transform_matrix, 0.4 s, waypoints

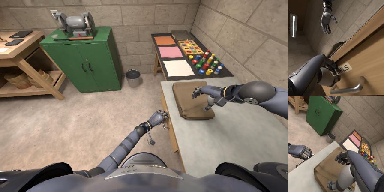R 406 -294 973, 0 1 -100, 94 34 0, 70, tips 15 4 124, 21 89 126, 4 89 125, -12 90 122, -27 88 110. L 427 -160 737, 45 -68 -57, -31 48 -82, 7, tips 15 -36 125, 21 -59 126, 4 -57 125, -13 -57 122, -28 -60 109. Base. Head 0 53. Camera 124 1 1397, 61 0 -80, 0 -100 0
right matrix: -0.339 0.941 0.001 0.406 0.941 0.339 0.006 -0.294 0.005 0.003 -1.000 0.973; gripper: 0.070; thumb: 0.015 0.004 0.124; index: 0.021 0.089 0.126; middle: 0.004 0.089 0.125; ring: -0.012 0.090 0.122; little: -0.027 0.088 0.110
left matrix: -0.835 -0.312 0.452 0.427 -0.549 0.481 -0.683 -0.160 -0.004 -0.819 -0.573 0.737; gripper: 0.007; thumb: 0.015 -0.036 0.125; index: 0.021 -0.059 0.126; middle: 0.004 -0.057 0.125; ring: -0.013 -0.057 0.122; little: -0.028 -0.060 0.109
base: 0.000 0.000 0.000
head: 0.000 0.919

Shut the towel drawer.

right matrix: -0.339 0.941 0.000 0.406 0.941 0.339 0.007 -0.295 0.006 0.003 -1.000 0.974; gripper: 0.094; thumb: 0.015 -0.010 0.124; index: 0.021 0.103 0.126; middle: 0.004 0.105 0.126; ring: -0.012 0.105 0.122; little: -0.028 0.100 0.105
left matrix: -0.836 -0.312 0.451 0.426 -0.548 0.481 -0.685 -0.158 -0.003 -0.820 -0.573 0.738; gripper: 0.035; thumb: 0.015 -0.021 0.125; index: 0.022 -0.082 0.125; middle: 0.004 -0.070 0.125; ring: -0.013 -0.069 0.122; little: -0.027 -0.071 0.109
base: 0.000 0.000 0.001
head: -0.001 0.919
